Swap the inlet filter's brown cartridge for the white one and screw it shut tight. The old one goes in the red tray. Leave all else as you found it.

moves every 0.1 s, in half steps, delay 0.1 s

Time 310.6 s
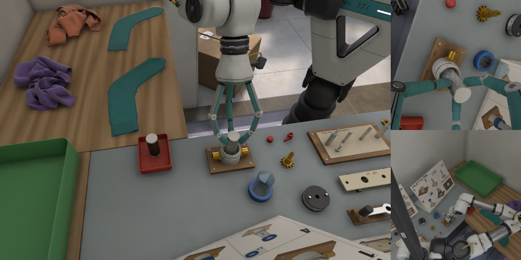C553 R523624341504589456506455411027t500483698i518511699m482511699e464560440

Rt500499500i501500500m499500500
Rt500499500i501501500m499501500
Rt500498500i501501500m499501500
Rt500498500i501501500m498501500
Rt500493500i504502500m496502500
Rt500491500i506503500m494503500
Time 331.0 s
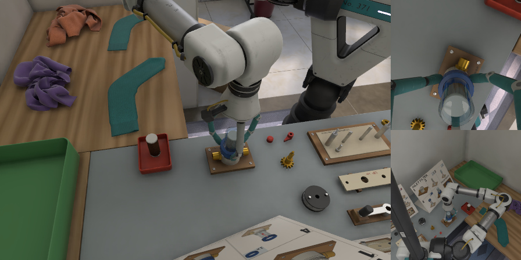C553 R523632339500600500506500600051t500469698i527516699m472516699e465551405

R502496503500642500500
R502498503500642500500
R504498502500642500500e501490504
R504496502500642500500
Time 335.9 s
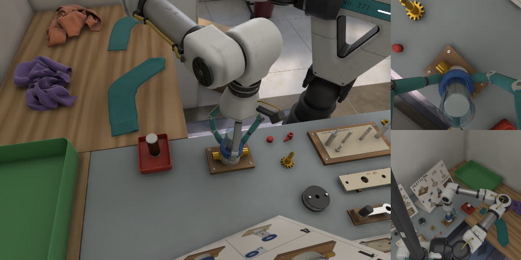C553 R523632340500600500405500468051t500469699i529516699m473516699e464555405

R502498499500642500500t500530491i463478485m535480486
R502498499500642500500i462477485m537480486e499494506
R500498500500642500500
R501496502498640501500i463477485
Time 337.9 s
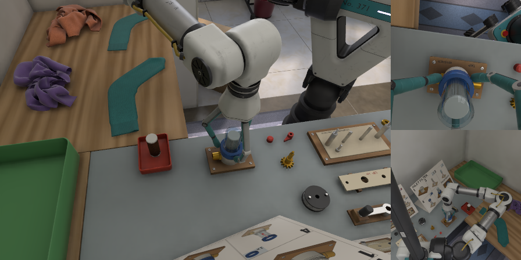C553 R523632340500600500598500483056t500467699i529518700m470516699e465548405

R503498500500370500500t500497500i502501500m500502500
R503498500500362500500t500497500
R503498500500360500500t500499500e497508507
R503498500500360500500
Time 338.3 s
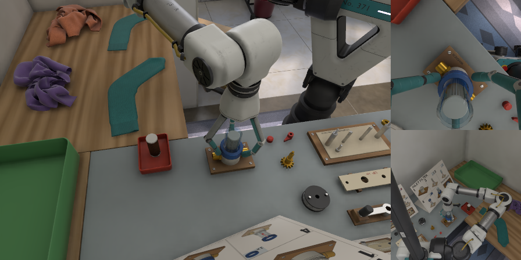C553 R523632340500600500585500553060t500464699i531519700m469518699e465549405

R504498499500360500500
R503498500501360502500i501500500m499500500
R503498500501360502500t500499500m499501500e496510505
R503498500501360502500
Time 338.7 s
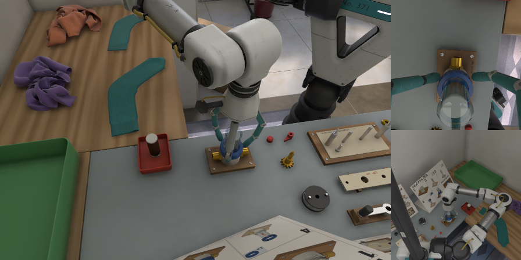C553 R523632340500600500518500598060t500464699i532519700m468518699e465551405

R504498499500360500500m499501500
R503498500502360499500t500499501e497510507
R503498500502360499500
R503498500500360500500
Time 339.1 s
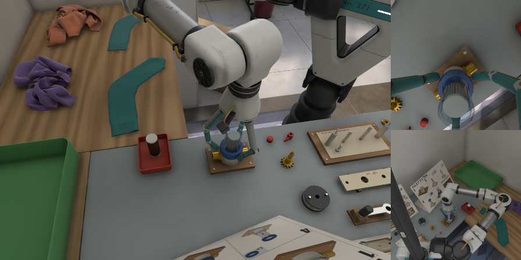C553 R523632340500600500441500580062t500462699i532519700m468519699e464552405

R503498500500360500500e497510507
R503498500500360500500
R503498500500360500500
R503498500500360500500e501504504
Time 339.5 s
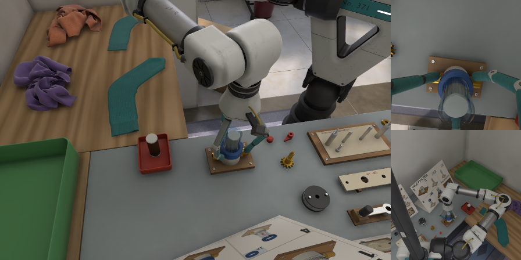C553 R523632340500600500401500511063t500462700i532519700m468519699e464554405

R503498500501360502500
R503496500501360502500
R503498500503360500500
R503498500502360499500e497510507
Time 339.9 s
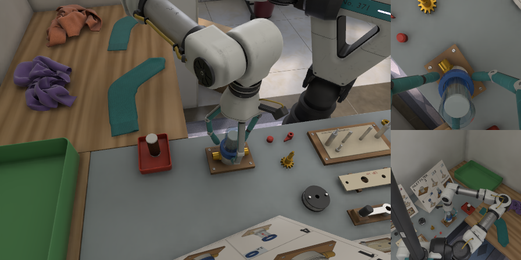C553 R523632340499600500424500435063t500462700i532519700m468519699e464554405

R502498499502360499500
R503498500500384500500t500505500i496497500m504497500
R503498500500426500500
R503498500500464500500t500506500i495497500m504498500
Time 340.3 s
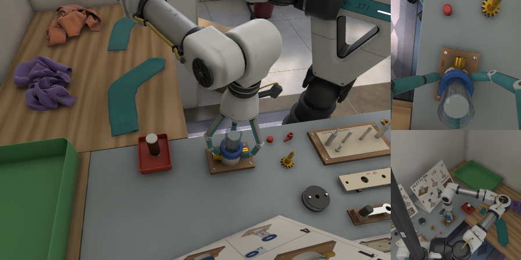C553 R523632340500600500489500401058t500465700i530517700m469518699e464556405

Rt500506500i500500499m500501500
Rt500508498i490494498m510495498
Rt500521494i473484492m527485492
Rt500533488i458475483m542476483
Rt500536487i455473480m545475480
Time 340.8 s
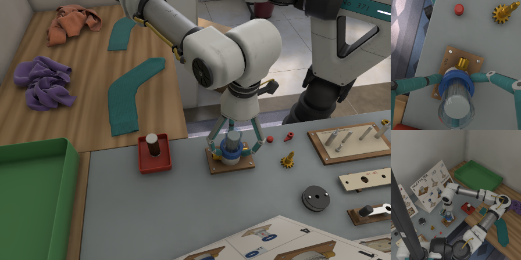C553 R523632340500600500499500400051t500469699i528517699m471515699e464556405

R502498499500506500500m545476480
R502496499500546500500t500534488
R502496499498590501500e502492503
R503496498500622503500i454475480m544475481
R503496498500636503500
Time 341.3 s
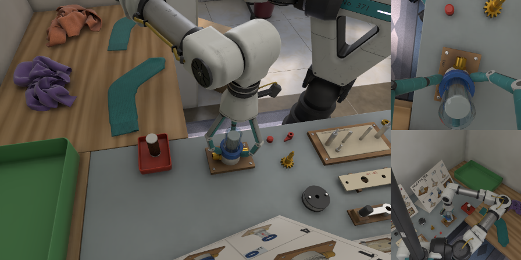C553 R523632340500600500477500403051t500470698i529515699m473516699e464556405

R502498499500640500500e501492504
R502498499500642500500
R502496499498642501500
R502496499498642501500
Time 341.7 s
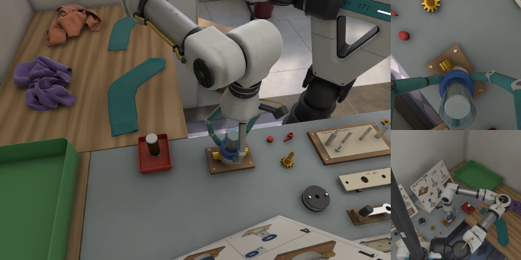C553 R523633340500600500414500448051t500470698i529516699m473516699e464555405

R500498500498642501500i453476480e500490507
R500498500500642500500
R500496500500644500500
R500496500500644500500
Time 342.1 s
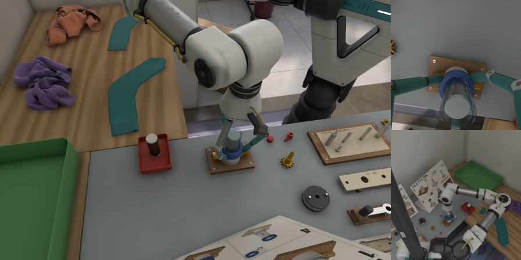C553 R523633340500600500404500527051t500470698i528516699m472516699e464553405

R498498501498642501500e499496508
R500498503498642501500
R500496503498642501500e500492507
R500496503500640500500
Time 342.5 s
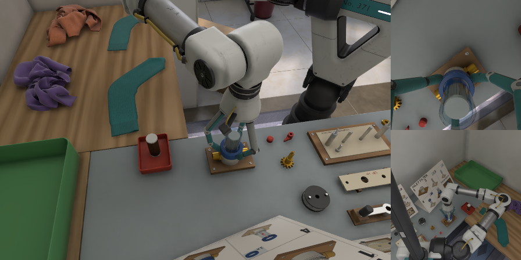C553 R523633339500600500455500589051t500470698i528516699m472515699e464553405

R500496503500624500500e500488507
R502498503500606500500
R502496503500580500500t500534489i454476480m546477481
R502496503500562500500
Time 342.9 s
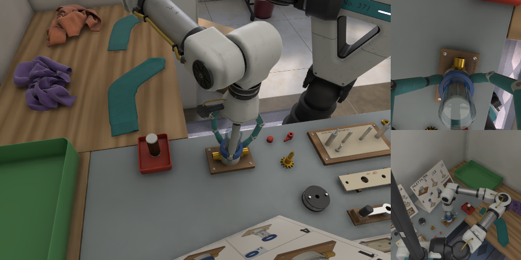C553 R523633339500600500527500596051t500470698i528516699m472515699e465551405

R502496503498550501500
R502496503498544501500
R502496503500542500500
R502496503500542500500
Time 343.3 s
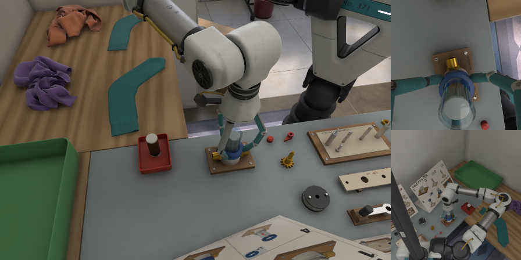C553 R523633339500600500556500583051t500470698i528516699m472516699e465551405

R502496503500544500500
R503496505500544503500
R503496505501542502500e499490506
R502496503500542500500
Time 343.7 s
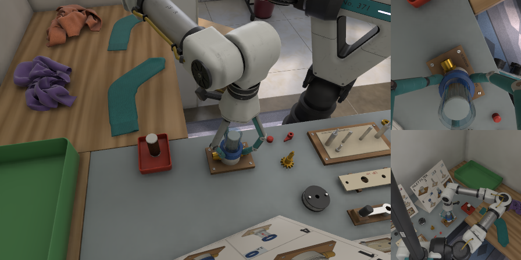C553 R523633339500600500575500566051t500470698i528516699m472516699e465551405

R502496503500542500500
R503496505498542501500
R505496504500534503500m546478481
R504496502501526502500
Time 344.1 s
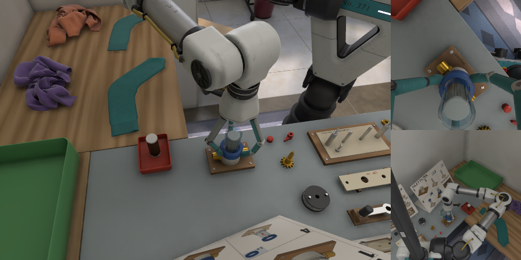C553 R523633339500600500589500546051t500470698i528517699m472516699e465549405

R504496502500518500500
R504496502500516500500
R505496504500514500500
R505496504500516500500
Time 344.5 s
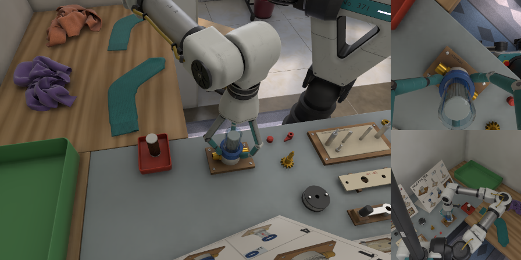C553 R523633339500600500594500534051t500470698i528516699m472516699e465549405

R505496504500524500500
R505496504500532503500
R505496504500538503500
R504496502501542502500t500533489i453477479m546477480
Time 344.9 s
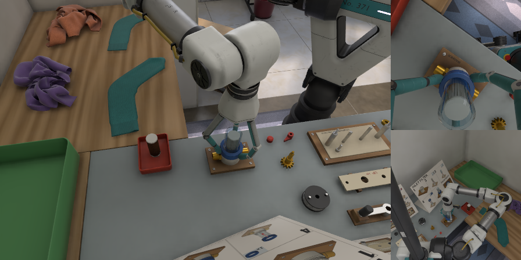C553 R523633339500600500598500522051t500470698i528516699m472516699e465549405

R504496502500542500500
R504496502500542500500
R505496504500534500500e499496508
R505496504500526500500i452479480
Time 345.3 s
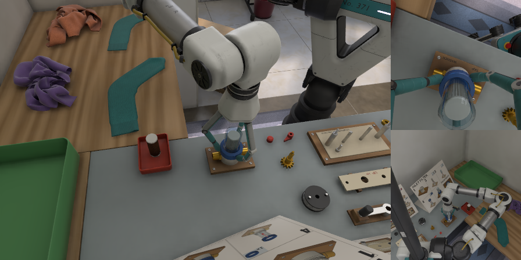C553 R523633339500600500600500499051t500470698i529515699m473517699e465549405

R505496504501520502500i451481480m544474481
R503498500500500500500
hold
Ri450482480m542473481
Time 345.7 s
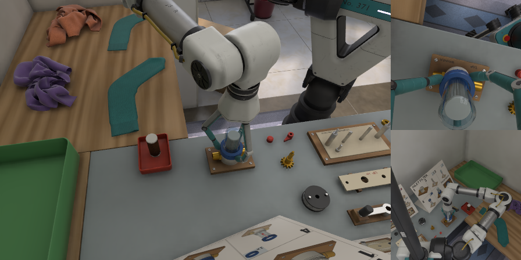C553 R522633339500600500599500489051t500470698i530515699m474518699e465549405

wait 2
Rt500529491i456480482m539476483
Rt500513497i479492495m519489495
Rt500499500i500500501m500500501
Ri501501500m499500500
R504498502t500499500m498501500
Rt500499500i501501500
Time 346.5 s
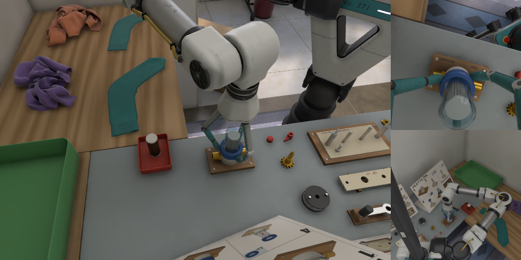C553 R523633339501600500600499491055t500468698i532516700m472518699e465549405

Rt500498500i501502500m498501500
hold
R503496500i500501500
R503476500t500493500i504503500m495502500
R503444500t500487501i509505500m490505500
R503414500494500499500t500483501i513508500m486507500
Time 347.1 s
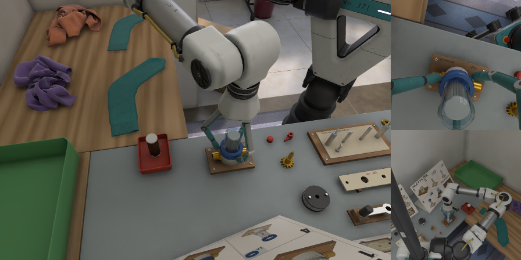C553 R523632339500600500600500491062t500464698i533519700m468520699e465549405

R502396503488500497500t500483501i514508500m484508500
R501392509478500494500t500489500i510506500
R498398518466500490500
R493412535459500487500
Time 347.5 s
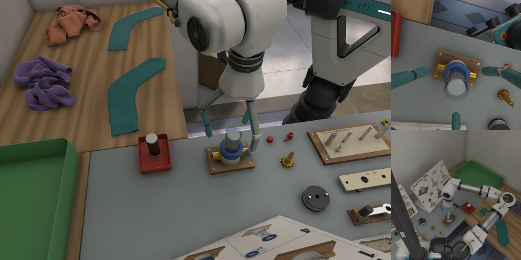C553 R523617339502600494600497491102t500443700i549528700m451529699e465544412

R487424554456500487500
R481444573455500485500
R477460585453500487500
R477476588456500487500
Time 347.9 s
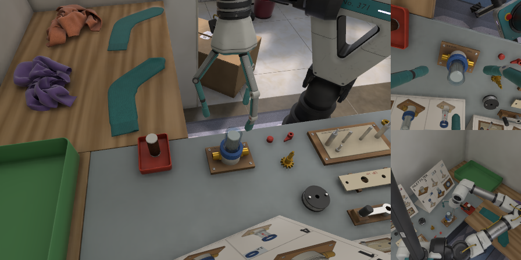C553 R521603345509595469599488493105t500441699i551529700m449530699e465548439

R477484585459500487500
R484490560470500492500
hold
R500496510
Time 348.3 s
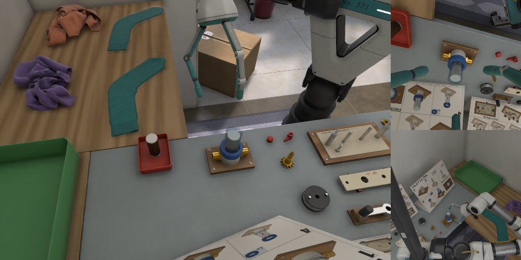C553 R517599358515583447598480497105t500441699i551529700m449530699e478562476

hold
hold
hold
hold
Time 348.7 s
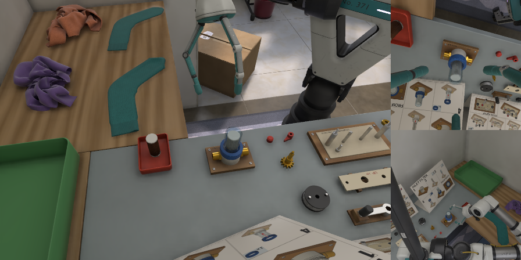C553 R517599359515582445598480497105t500441699i551529700m449530699e480564480

hold
hold
hold
hold
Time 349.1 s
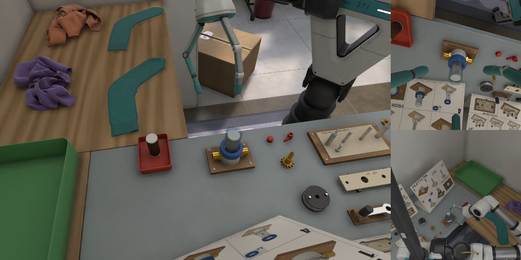C553 R517599359515582445598480497105t500441699i551529700m449530699e480564480

hold
hold
hold
hold
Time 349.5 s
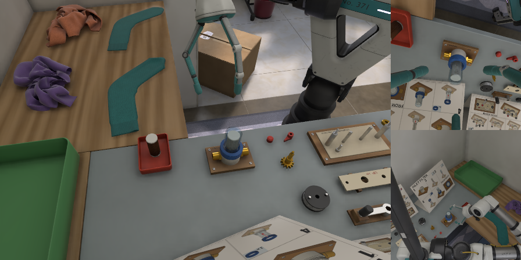C553 R517599359515582445598480497105t500441699i551529700m449530699e480564480

done
